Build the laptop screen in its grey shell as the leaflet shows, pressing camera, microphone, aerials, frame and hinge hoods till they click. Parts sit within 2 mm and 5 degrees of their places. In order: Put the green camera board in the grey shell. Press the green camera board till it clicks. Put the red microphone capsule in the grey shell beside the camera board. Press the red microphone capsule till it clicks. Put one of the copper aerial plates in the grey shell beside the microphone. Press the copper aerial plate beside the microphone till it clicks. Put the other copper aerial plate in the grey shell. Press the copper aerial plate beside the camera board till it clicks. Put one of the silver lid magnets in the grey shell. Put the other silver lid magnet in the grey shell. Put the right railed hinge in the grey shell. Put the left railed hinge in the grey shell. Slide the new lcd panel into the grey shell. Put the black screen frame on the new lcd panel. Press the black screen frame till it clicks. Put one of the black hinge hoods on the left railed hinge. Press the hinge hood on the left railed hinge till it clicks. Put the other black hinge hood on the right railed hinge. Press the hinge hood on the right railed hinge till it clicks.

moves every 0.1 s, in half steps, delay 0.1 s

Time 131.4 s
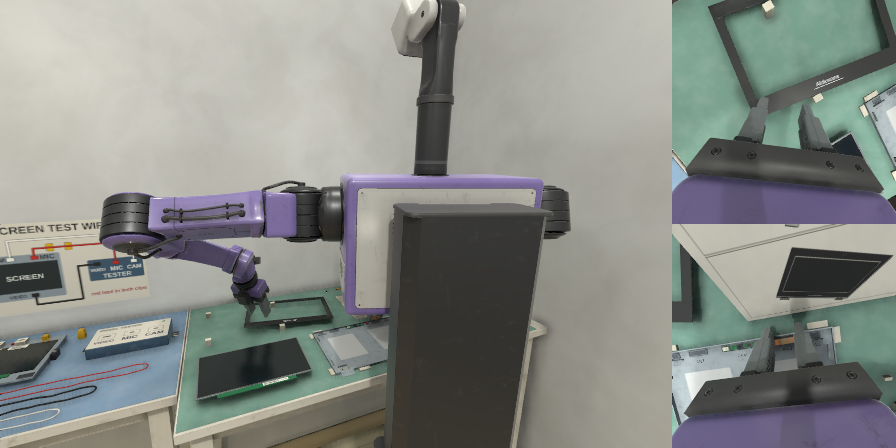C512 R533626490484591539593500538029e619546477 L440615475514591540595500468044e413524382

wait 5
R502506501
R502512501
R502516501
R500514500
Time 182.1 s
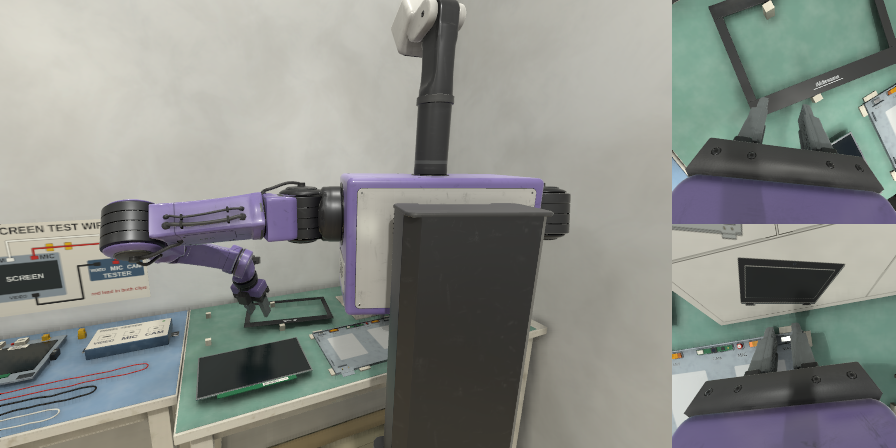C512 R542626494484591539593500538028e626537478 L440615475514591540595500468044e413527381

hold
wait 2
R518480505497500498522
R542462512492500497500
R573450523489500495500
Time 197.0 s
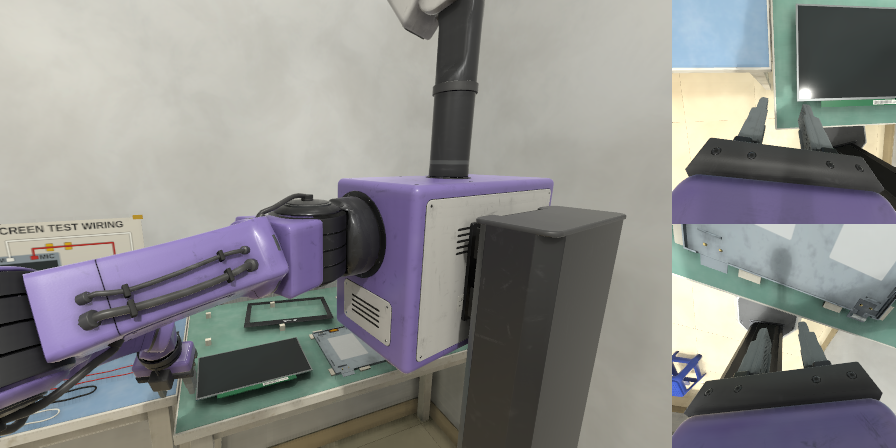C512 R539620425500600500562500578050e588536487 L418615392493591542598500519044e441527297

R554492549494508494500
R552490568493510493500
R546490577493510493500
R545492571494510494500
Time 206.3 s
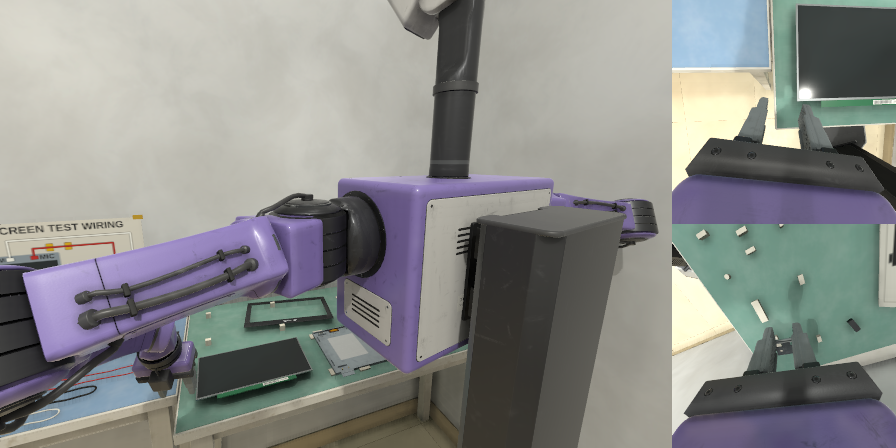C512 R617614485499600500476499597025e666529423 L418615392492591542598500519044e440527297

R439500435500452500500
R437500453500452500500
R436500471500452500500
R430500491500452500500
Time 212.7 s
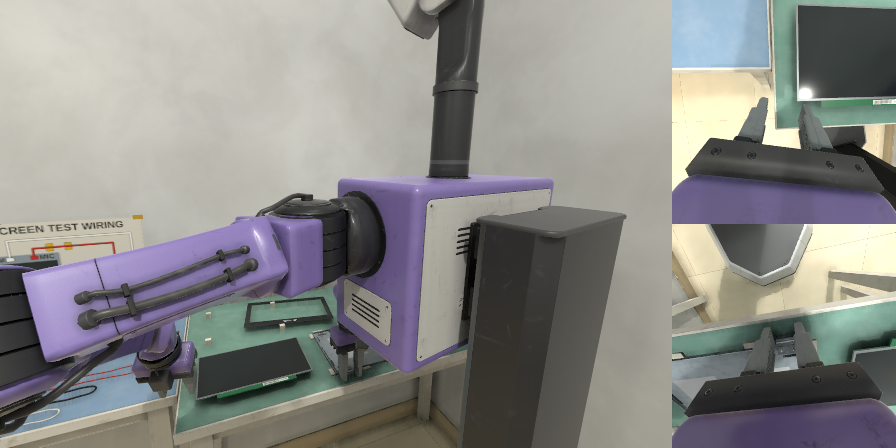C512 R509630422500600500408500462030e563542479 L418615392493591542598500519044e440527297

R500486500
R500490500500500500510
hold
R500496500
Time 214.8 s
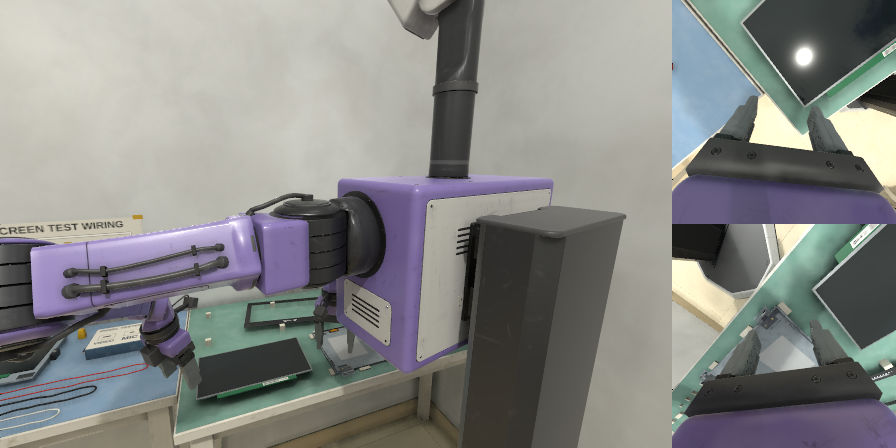C512 R498616431500600499404500527070e564541480 L415617403511598519586501449070e424526319

R475500520500546500500 L494502525487546509500
R474500519500546500500 L495504523489544510500
R475500517500544500500 L493504522491544511500
R474500519499544502500 L493506522493546512500
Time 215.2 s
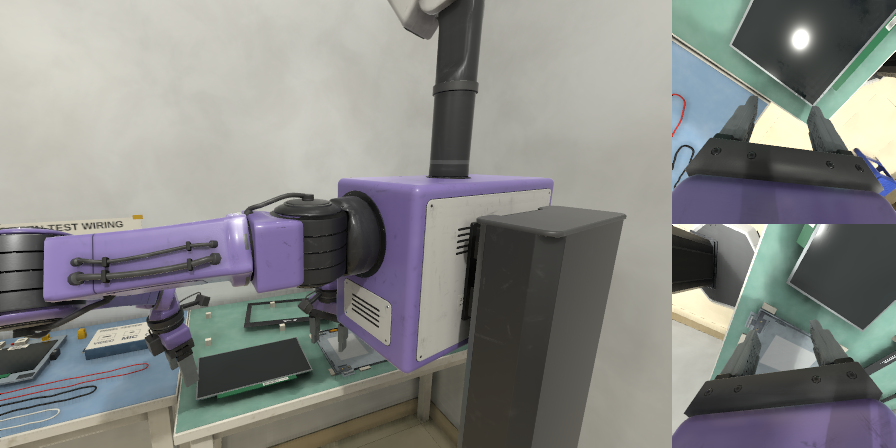C512 R494616434500600499414500552070e564544478 L414617407510599510569500428070e421526328

R475502520499544502500 L492504523493546512500
R475504520500546500500 L494506525493546512500
R475506520500546500500 L493508522494538510500
R475506520502546501500 L495512518495530508500
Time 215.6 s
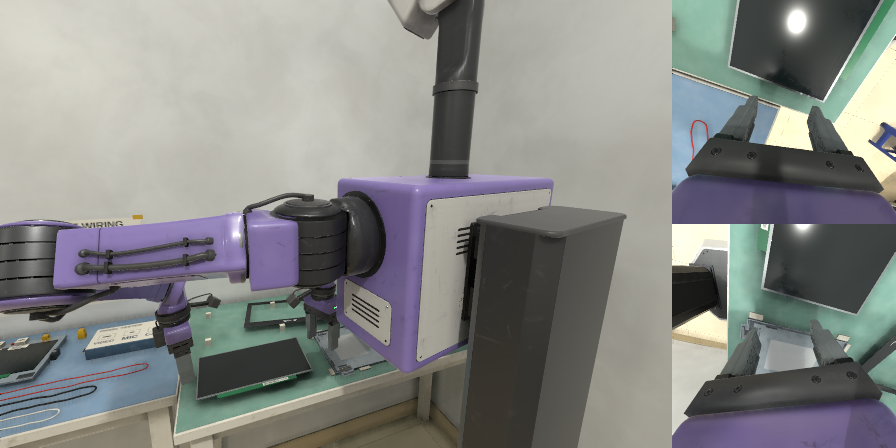C512 R490617437499600499431500573070e563546477 L413618411505600503548501412070e419526335

R474508519501544503500 L496512510497518505500
R475508517501542503500
R478510517499538502500 L500504500
R484512514500530500500
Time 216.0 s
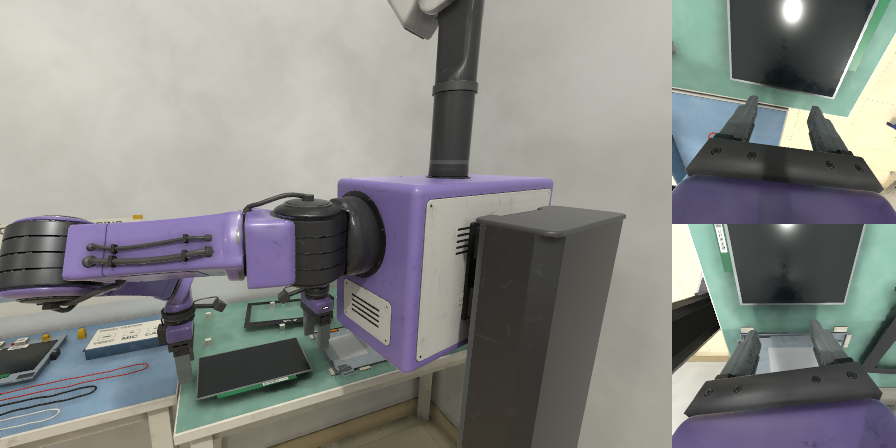C512 R486618440498600499452500588070e561548476 L412620412502600501538500407070e419526338

R490512508500518500500
R495510504
hold
hold
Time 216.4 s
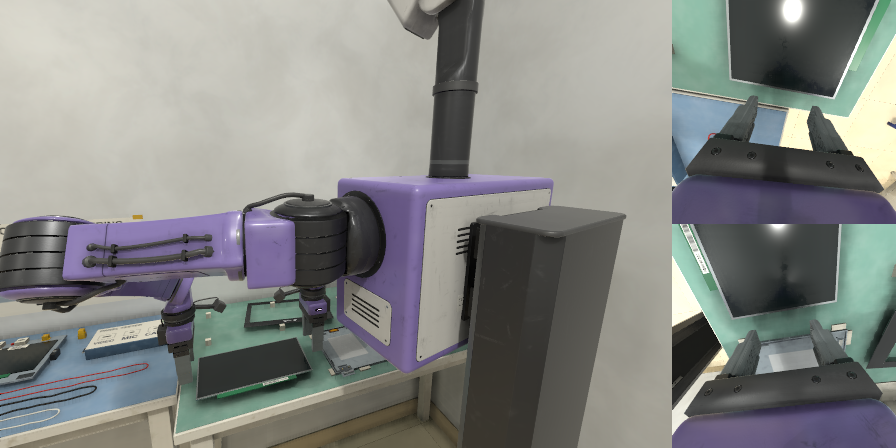C512 R484620442498600499462500593070e561550475 L412620412502600501538500407070e419526338

hold
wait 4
R498510499 L502510501
R497520498 L503520502499502502500
R495528497500502500500 L502528504
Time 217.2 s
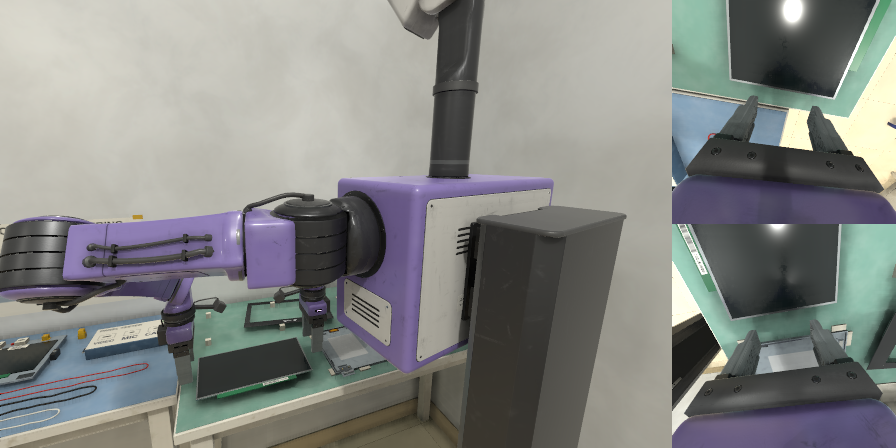C512 R484621442498600499462500592070e560550474 L412621412502600501538500407070e418526339

R495528497 L502528504
R497522498e499520490 L502524504
R497516498 L503518502
R498510499 L500510500
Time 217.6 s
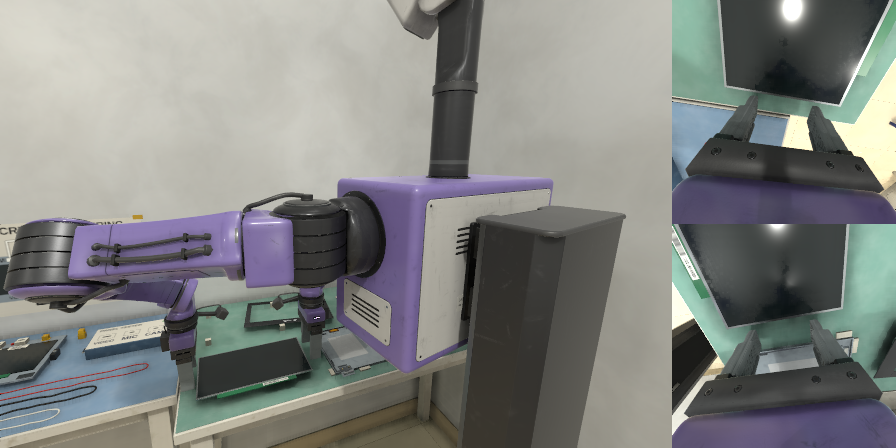C512 R483626441498600499463500593070e560553473 L412626413502600500537500407070e418527341

R498508499 L501506498
R496504500 L504504500
R492502497 L508502503
R490500496 L511500505
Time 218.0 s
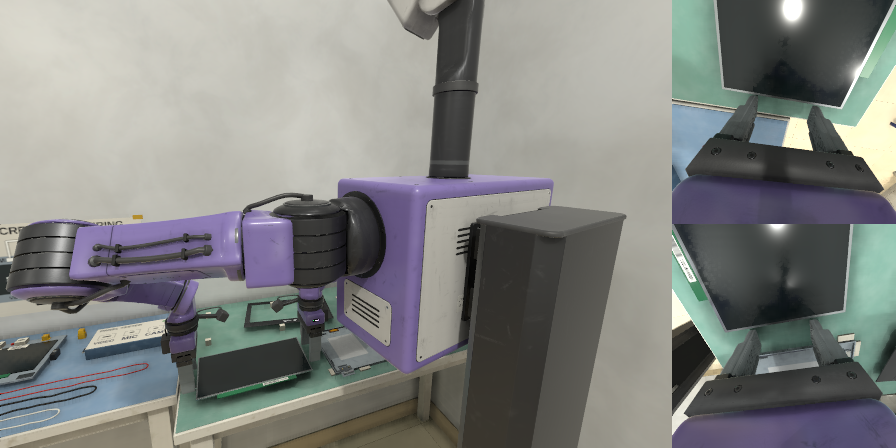C512 R482627441498600499463500593070e559554472 L413627413502600501537500407070e418528342

R489500495 L511500505
R489498495 L514500504
R485498493 L517500506
hold
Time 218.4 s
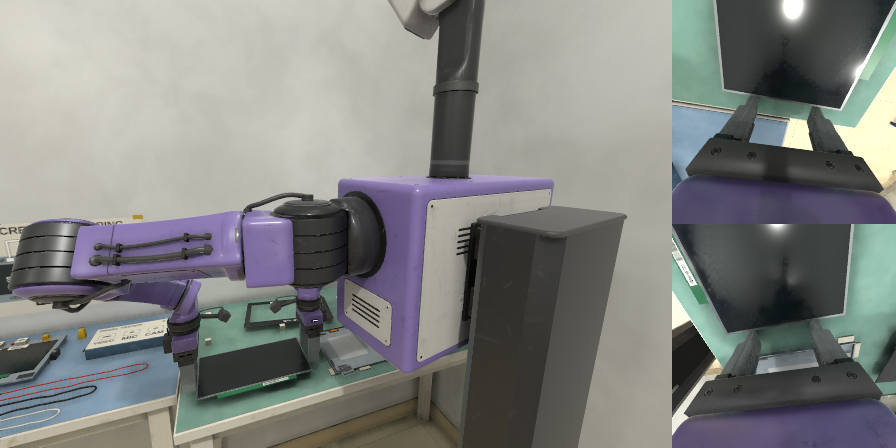C512 R482627441500600500463500593070e558553471 L413627413500600500537500407070e418528342

hold
R485494493 L519496507
R485488493 L519490507
R485482493 L519482507
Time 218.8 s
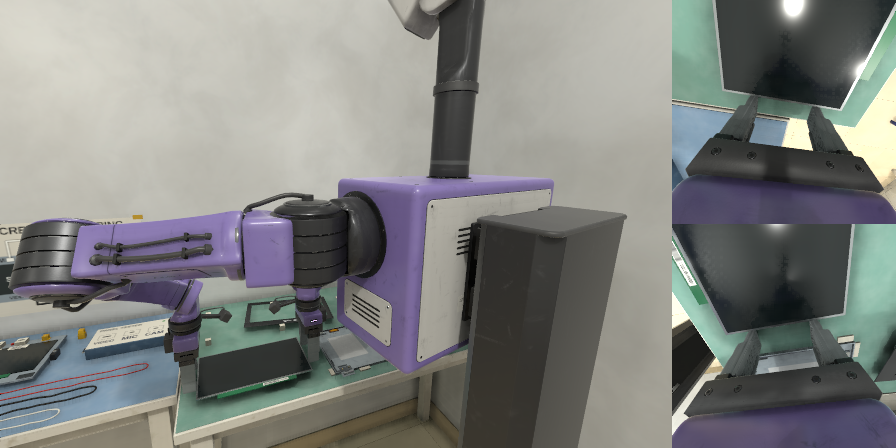C512 R482627441501600500463500593070e557553471 L413626413499600500537500407070e418527342

R485474493 L519478507
R485476493 L519478507
R485480493 L519484507
hold
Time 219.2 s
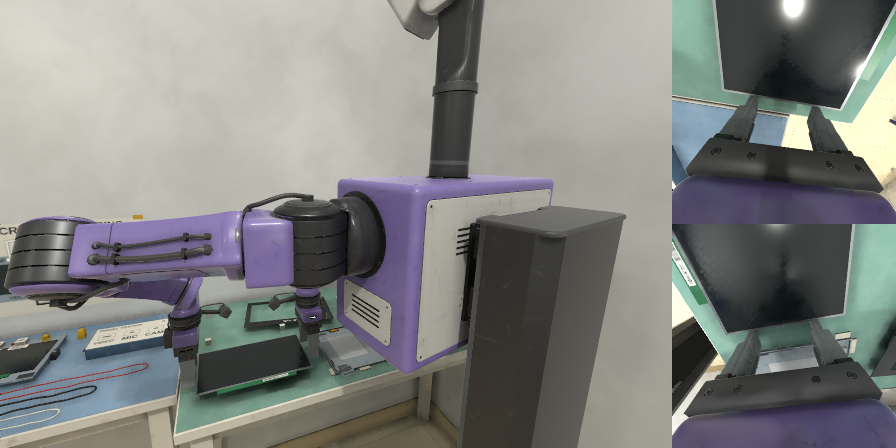C512 R482624441501600500463500593070e557551472 L413623413499600500537500407070e418526341

hold
hold
R492492495 L523498508
R499492497 L531498510
R512494503 L546498517
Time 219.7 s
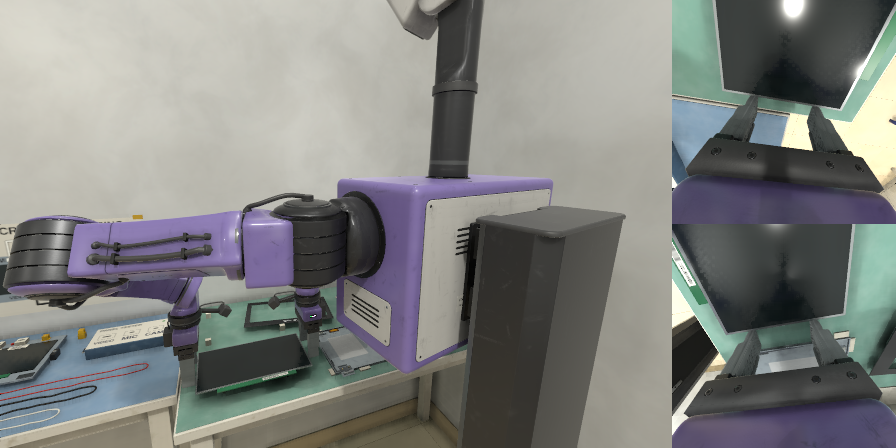C512 R482623441501600500463500593070e558551472 L413623414499600500537500407070e418526341

R527496510 L559498523
R543498518 L577498532e498508525
R559498526 L592500537e499512532
R575498531 L607500544
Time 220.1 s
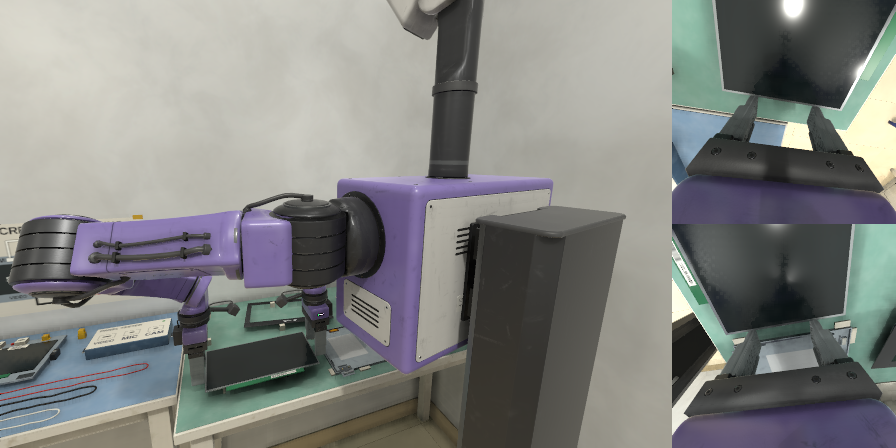C512 R489623444501600500463500593070e566551477 L420623417499600499537500407070e418527345

R585498535 L618500549
R590498538 L623500549
R591500539e610496525 L626500551
R591498539 L624500550
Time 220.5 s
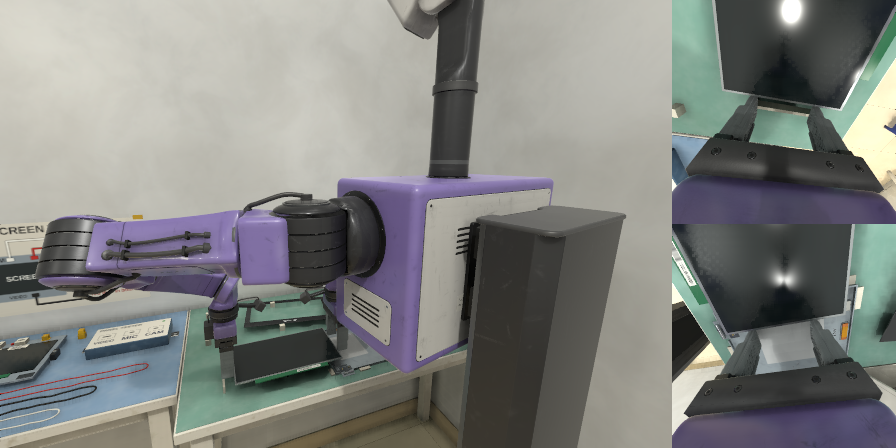C512 R505624451501600501463500593070e583549483 L437624423499600499538500407070e418528355

R592500537497500505500 L626500551
R592498537 L624500550
R592498537 L626498551
R590496538 L624498550e527524581
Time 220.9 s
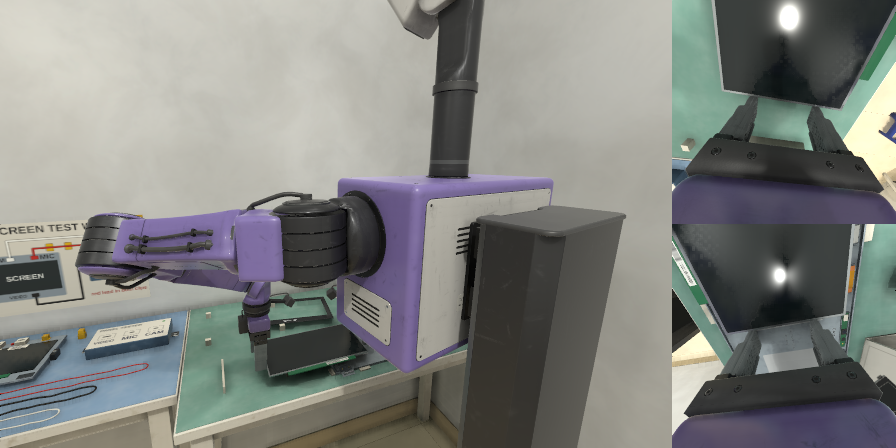C512 R523625459501600501462500593070e602546484 L454625431499600498538499407070e420530368

R590496538 L624496550e531526579
R590496538 L624498550
R590496538 L623496552
R585496535 L618496549505502492500
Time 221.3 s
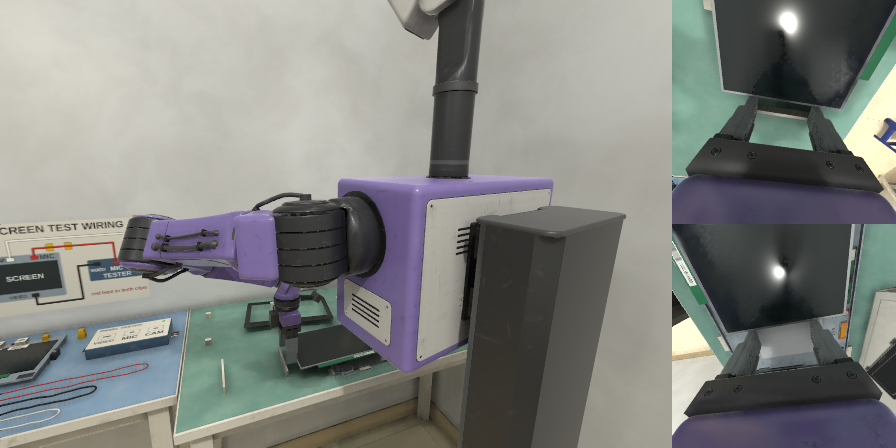C512 R541625466501600501462500593070e620541481 L472625438499600498538499408071e426534382

R575498531e590478462 L609496545
R560500524 L594500538
R546502517497500505500 L578502530
R523506508 L557506522
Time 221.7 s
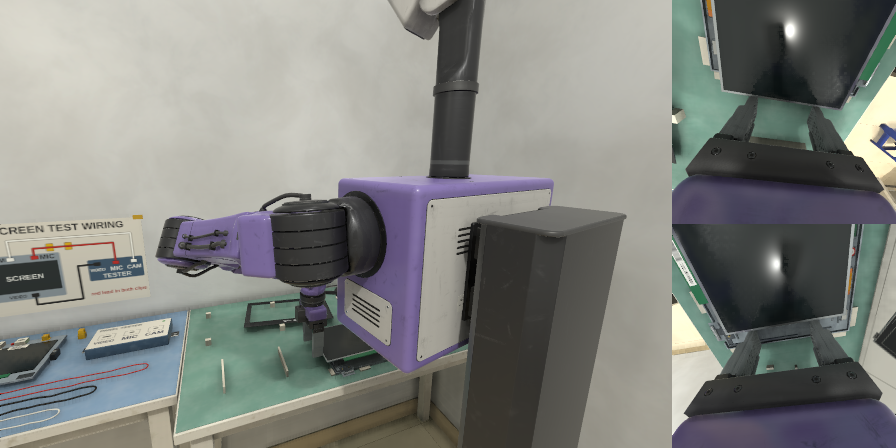C512 R555625473501600500462500593070e633537475 L487625445499600498538498408071e433536393

R504510500 L538508515
hold
L519502507
hold
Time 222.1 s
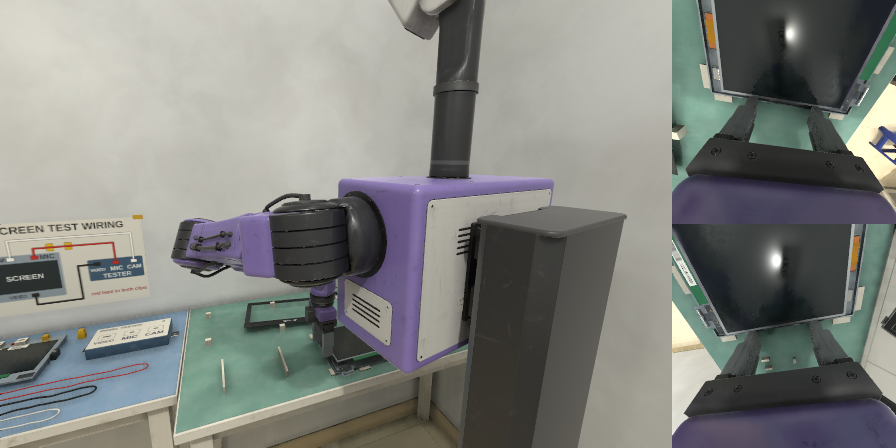C512 R559627474501600501462500593070e635537474 L491627446500600498538498408071e435538395

hold
hold
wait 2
R484500492 L516498508
R484504492494502506500 L516500508503502495500
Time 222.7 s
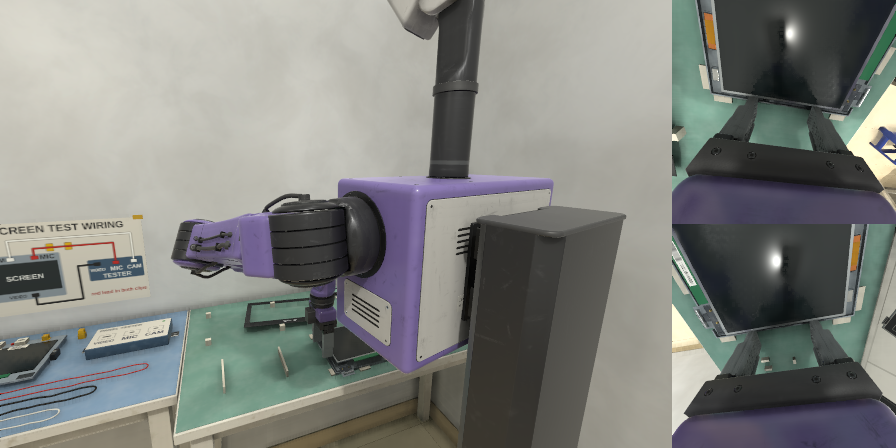C512 R559627474501600501462500593070e635537474 L491627446500600498538499408071e435538395

R484508492495502504500 L515504510
R484508492496502502500 L515504510501502498500
R484506492498500499500 L516502508502502501500
R484502492500500496500 L517500506500502504500
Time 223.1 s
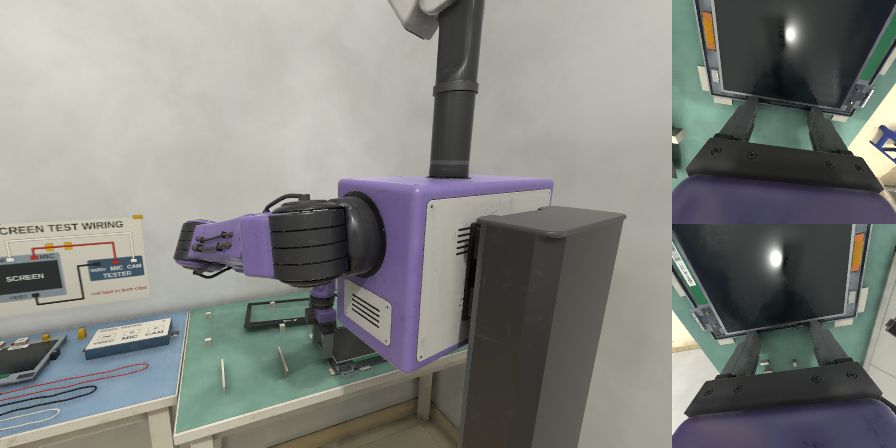C512 R559629474503600500463501593070e633538475 L490629447498600497537498407071e436538396

R485500490503500492500 L517498506500502507500
R484498492503500492500 L516498505500502507500
R488498493 L513496506
R493498496 L510496504
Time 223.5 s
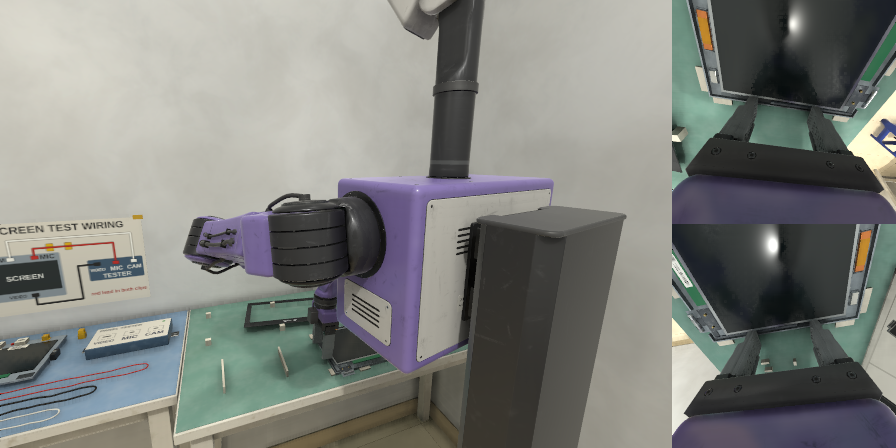C512 R559629474510599504463500593070e629539478 L490629447491599494537498407071e439537400

R495498497 L508496503502502497500
R497498498496500502500 L506496502
R497498498497500501500 L504498500
R499498497 L504498500503502499500
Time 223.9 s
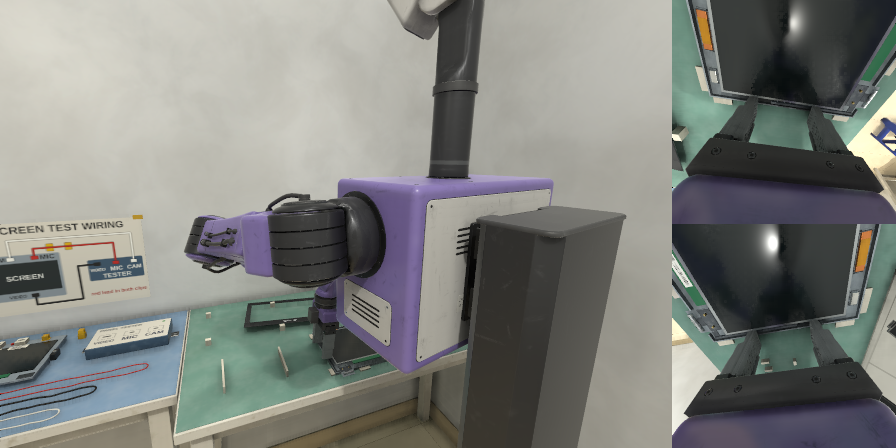C512 R559629474510599503463501593070e629539478 L490629447491599494537498407071e439537399

L503498499
R501498498
L500498500
R502498501500500500500 L500498500500500500500
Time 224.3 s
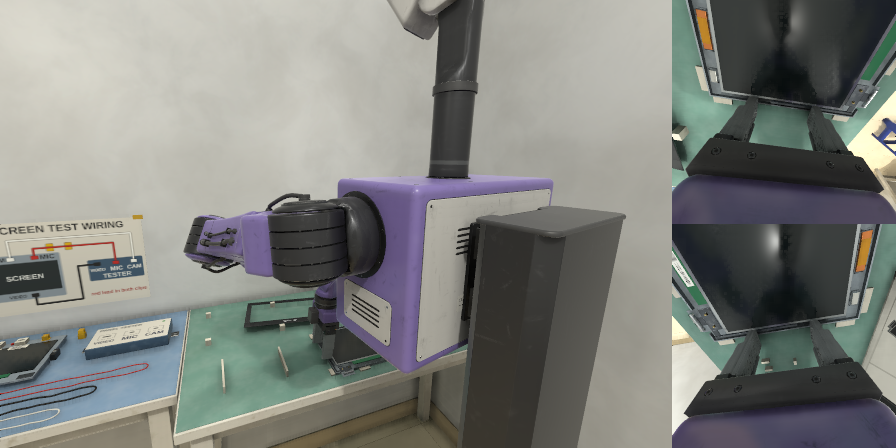C512 R559629474510599503463501593070e630538477 L490629447491599495537499407070e439537399

R503496502 L498496499
R503492502 L497492498
R504484500 L496484500
R503478499 L496478500
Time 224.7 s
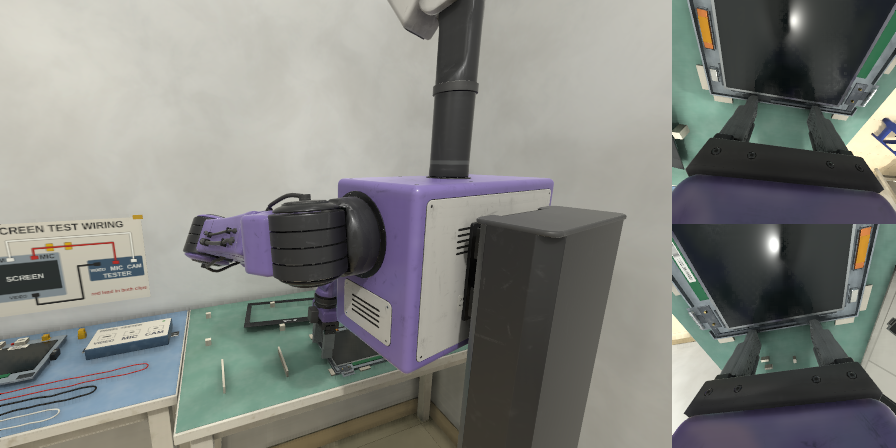C512 R560628475510599503463501593070e630538477 L490628446491599495537499407070e439536399

R503480499 L497478501
R500486500 L498484499
R500492500
hold
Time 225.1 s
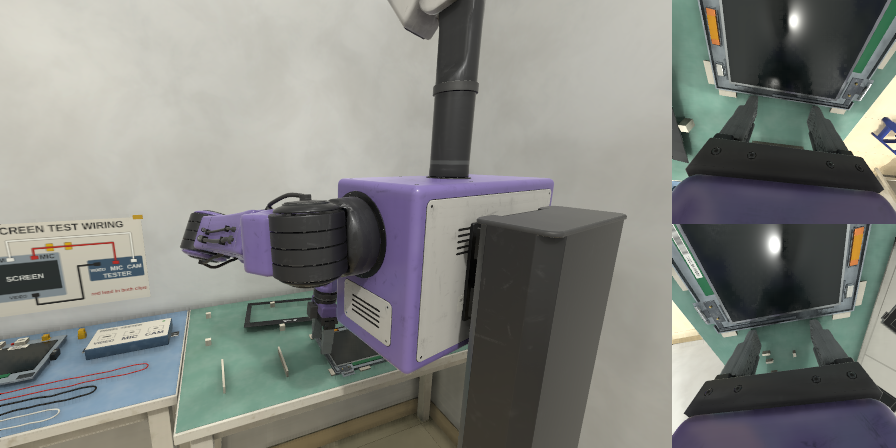C512 R560625475510599503463501593070e631537477 L490625446491599495537499407070e438534399

hold
hold
R473486502499510502464 L482484484502490497474
R444472502498520506500 L461470468505478492500e450494440
R409462506499532509500 L437462453507466488500
